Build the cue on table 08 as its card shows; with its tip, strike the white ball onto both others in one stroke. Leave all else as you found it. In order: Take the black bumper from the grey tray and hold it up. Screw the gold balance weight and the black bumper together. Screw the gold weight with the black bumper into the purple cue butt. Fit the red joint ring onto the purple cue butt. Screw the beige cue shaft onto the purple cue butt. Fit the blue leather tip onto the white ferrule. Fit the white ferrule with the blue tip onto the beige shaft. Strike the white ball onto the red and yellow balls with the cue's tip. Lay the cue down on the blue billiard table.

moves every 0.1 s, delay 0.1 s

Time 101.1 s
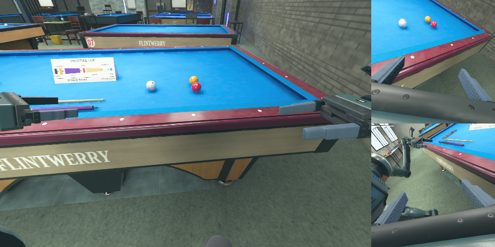C537 R554548317404524513518522596110e612584254 L419552342555538574581497441110e387592257 E511537

hold
R500498500 L500498500
R500492500e500492500 L500492500e500492500
R500484500e500484500 L500484500e501484500
R500477500e500478500 L500478500e500478500
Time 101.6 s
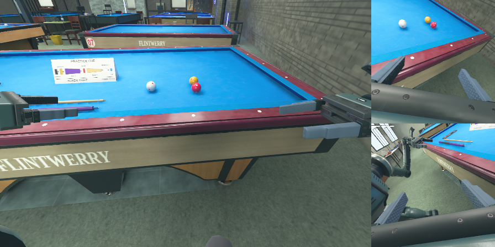C537 R554548317404524513518522596110e612584254 L419552342556538574581497441110e387593258 E511537

R500474500e501476502 L500474500e498475502
R500474500e501476502 L500474500e497475502
R500478500e500478501 L500477500e499478501
R500481500e500480499 L500480500e501480499
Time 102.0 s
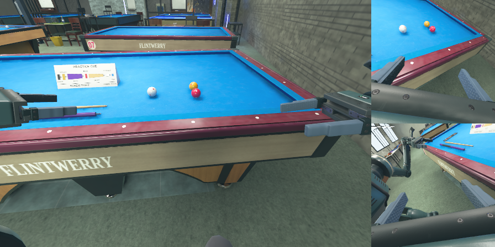C537 R554546317404524513518522596110e612584254 L419550342556538574581497441110e386592258 E511537

R500480500e500479499 L500480500e501480499
R500478500e500479500 L500479500e500479500
R500479500e500479500 L500479500e500479500
R500480500e500480500 L500480500e500480499
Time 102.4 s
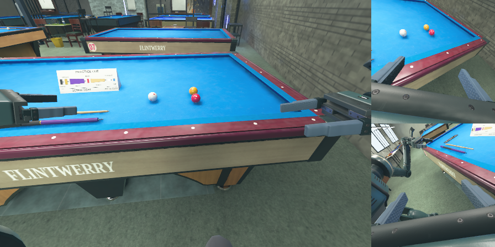C537 R554546317404524513518522596110e612584254 L419550342555538574581497441110e386592258 E511537

R500484500e499482498 L500484500e502483498
R500491500e499488497 L500491500e504489497
hold
hold
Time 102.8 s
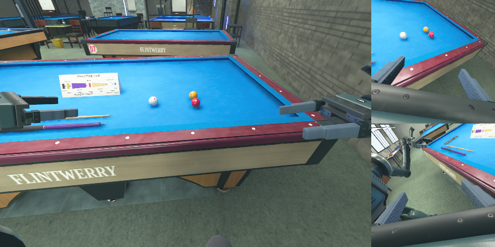C537 R554548317404524513518522596110e612584254 L419553342555539574581497441110e387592258 E511537

hold
hold
hold
E510497
E534488
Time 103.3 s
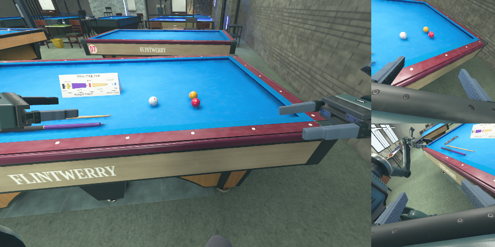C537 R554548317404524513518522596110e612584254 L419552342555538574581497441110e387592257 E511537

E567476
E599465
E620458
E625456
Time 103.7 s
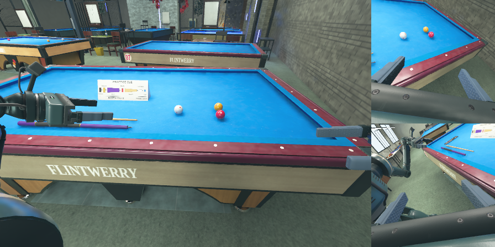C533 R572550302409524533539522590110e615585227 L446554356570538560566497425110e396594281 E523533

E613461
E584471
hold
hold
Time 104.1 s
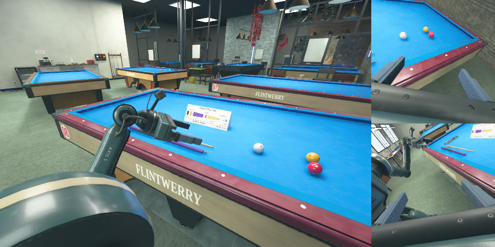C523 R598554258435524572576522561110e601589172 L512558364590538520523497403110e433598321 E551523

hold
hold
hold
hold
hold
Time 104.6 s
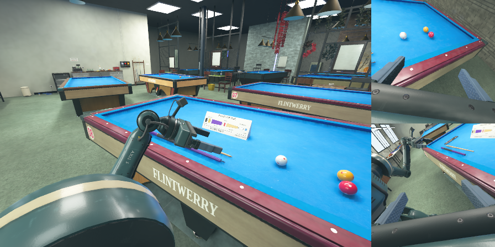C522 R600554250441524577581522555110e596590164 L523558363591538513515497401110e440598326 E556522

hold
L502500499500501500500
L505501497499503499500
L510502495498505498500
L514502492497507497500
L518502488496509497500
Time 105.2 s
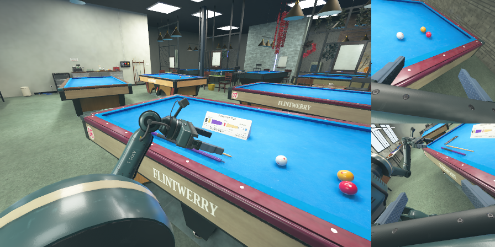C522 R600554250441524577581522555110e596590164 L525559362592537509511496401110e441598326 E556522

L522503486496511496500
L526502483495512495500
L529501480494514494500
L531501476494516494500
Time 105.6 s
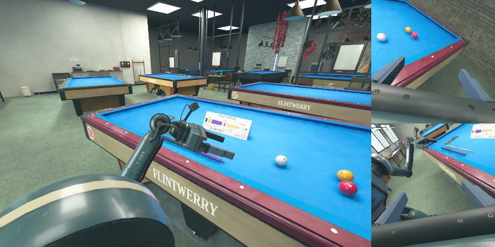C522 R600554250441524577581522555110e596590164 L534560356594532492495489401110e445599328 E556522

L533500473493517494500
L534499471492517493500e523502506
L535498468491518493500e523501507
L535498466491518493500e524499507
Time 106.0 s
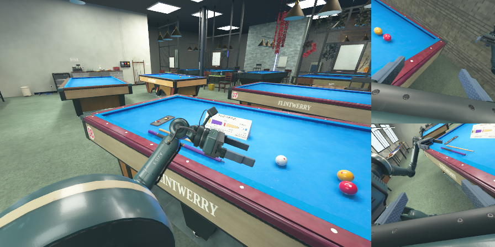C522 R600554250441524577581522555110e596590164 L548560345592521466470480407110e454600331 E556522

L535497465490518493500e525498507
L534496464490518494500e526497507
L533496463490517495500e527495508
L533497462490516495500e526494507
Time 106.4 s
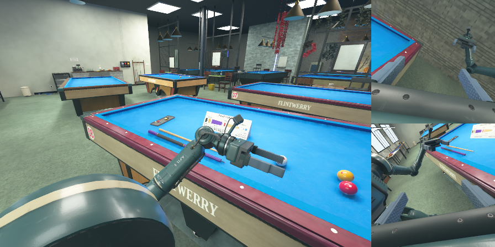C522 R600554250441524577581522555110e596590164 L563559330580506441445472422110e465599334 E556522

L532499462490515497500e526493507
L531501463490514499500e526491507
L530503465491512500500e526489507
L529506467492510501500e525488506
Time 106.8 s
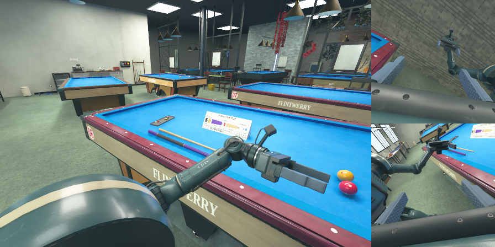C522 R600554250441524577581522555110e596590164 L576558313565493424427464441110e477596337 E556522

L528509469493508502500e524487506
L527511471495507504500e523486506
L525513474496506505500e522485505
L523515477497504505500e520484505
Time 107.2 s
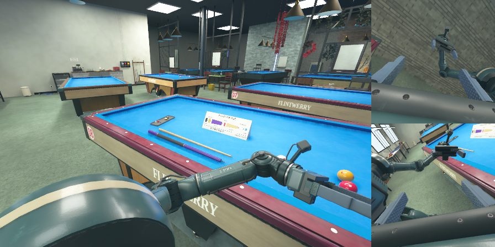C522 R600554250441524577581522555110e596590164 L588561300554486417421457456110e487590339 E556522

L522518480498502506500e518484504
L521520484500501506500e518485503
L519520488501500506500e515485503
L516520491502499506500e513486503
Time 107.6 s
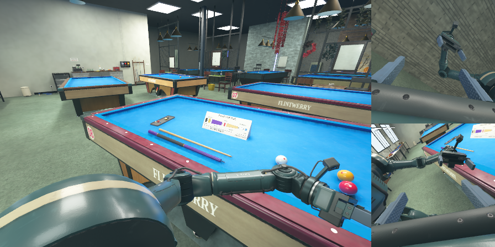C522 R600554250441524577581522555110e596590164 L598569291551488415423449461110e496584340 E556522

L514519493502499505500e511486503
L513518496502498504500e510487502
L511516499503498504500e509488502
L509514500503498504500e507490502
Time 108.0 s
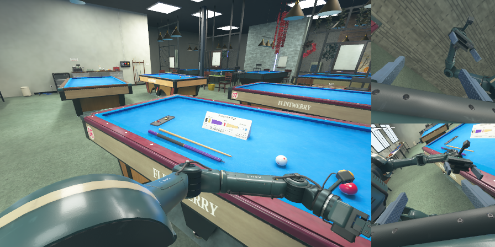C522 R600554250441524577581522555110e596590164 L605577288553494416428444459110e501578341 E556522

L507512500502499503500e506492501
L505508500502499502500e505495500
L503505501e502496500
L502503501501499501500
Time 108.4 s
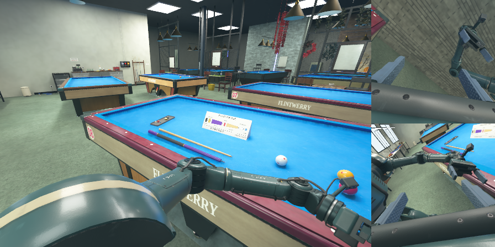C522 R600554250441524577581522555110e596590164 L608582288555499416431443455110e503575342 E556522

hold
hold
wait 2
R500499500501500500500
R500495501502500500500e501498497
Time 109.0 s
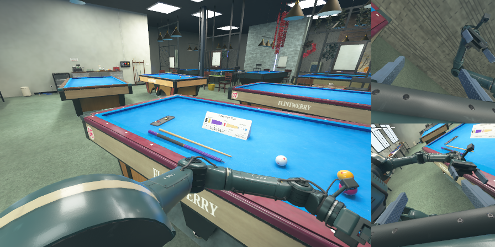C522 R600554250441524577581522555110e596590164 L608583288556500417432443454110e504575342 E556522

R499491503504501501500e502496494
R499488504506501502500e502494492
R500485504508502502500e501493490
R501481505510503503500e502491488
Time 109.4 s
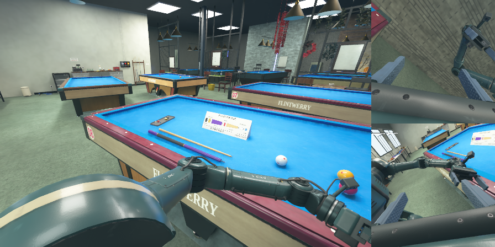C522 R600550251441518579581519556110e597588162 L608582288556500417432443454110e504574342 E556522

R502478505511504504500e502490486
R504475505512505505500e502487485
R507474506512507506500e501485482
R512474506512510507500e500484480
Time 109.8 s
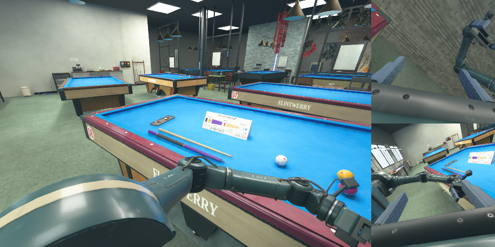C522 R601540253446501584583515553110e597584156 L608582288556500417432443454110e504574342 E556522

R518474505512512508500e499483479
R524476503512515509500e498482478
R531480502510518510500e497481478
R538485500508522511500e495479476
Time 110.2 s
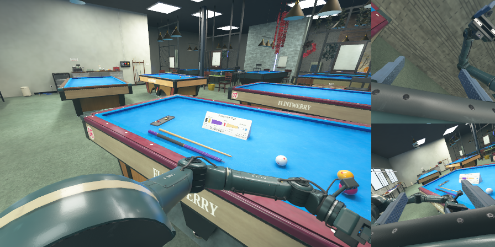C522 R610530255465481591590518539110e597576147 L608583288556500417432443454110e504574342 E556522

R545491497506525511500e494477476
R552500492503527512500e493476477
R558509486499530513500e491478478
R561519479496532513500e489476477
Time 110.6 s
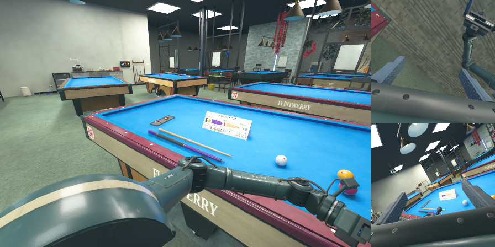C522 R630528253504472596595532506110e595567138 L608582288556500417432443454110e504574342 E556522

R561528470493533513500
R560537461489534514500
R555544452486534514500
R548548442483534514500
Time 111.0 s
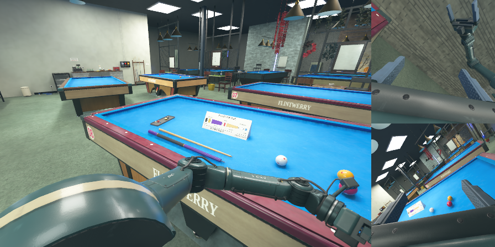C522 R655541239553489584578547458110e590557128 L608582288556500417432443454110e504574342 E556522

R538552435482532515500
R527554430480530515500
R517552427479528516500
R507548427480526516500
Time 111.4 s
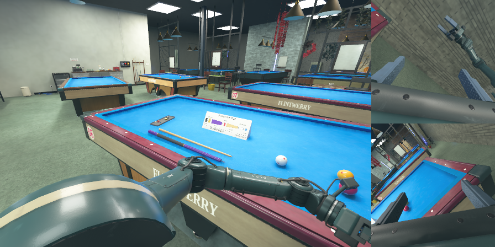C522 R670566207585528546533539414110e581545120 L608582288556500417432443454110e504574342 E556522

R498544429481523516500
R492539433482521515500
R487532440484518514500
R484526448486515514500
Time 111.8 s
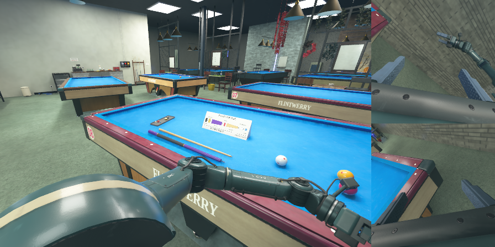C522 R668581182585551512501521402110e576540117 L608582288556500417432443454110e504574342 E556522

R483520456488512512500e490492495
R484515465490510510500e492495496
R487511475493507507500e495497498
R492507484496505505500e497499498
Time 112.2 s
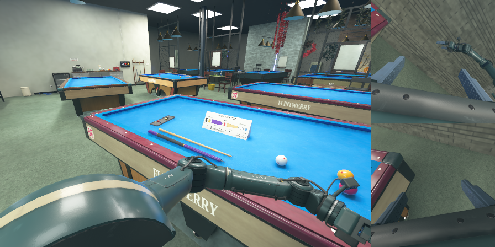C522 R661589164575565489483503402110e571536115 L608582288556500417432443454110e504574342 E556522

R496503492
hold
hold
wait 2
E499500
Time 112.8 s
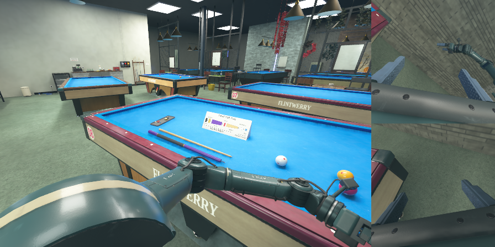C522 R659591161573567485480501402110e570536114 L608583288556500417432443454110e504575342 E556522

E486502
E461507
E429513
E398519
E371523
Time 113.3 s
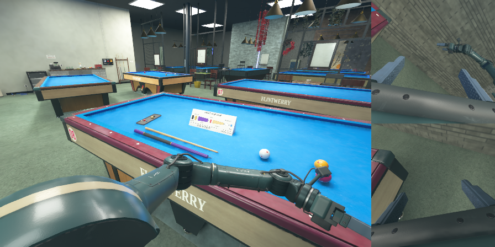C523 R666590182574567495493501400110e584535124 L600582302566500425439443446110e489574342 E548523

R500500500499500500500 E352527
E343528
E344528
E356526
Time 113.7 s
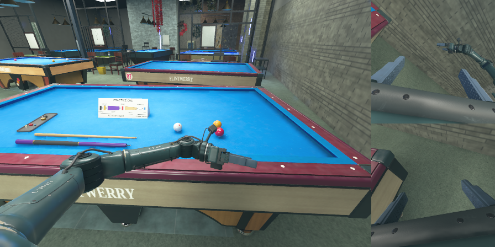C529 R663588283565567536549500413110e627533189 L542580346597500474479443421110e427572318 E515529

E376523
E404518
E439511
hold
